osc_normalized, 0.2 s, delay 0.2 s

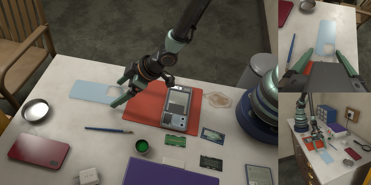R 342 -295 21, 45 -39 -80, -65 -76 0, 80. Camera 504 103 582, -31 -52 -80, -86 51 0

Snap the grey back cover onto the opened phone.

[0.105, -0.089, 0.004, 0.196, 0.223, 0.000, -1.00]
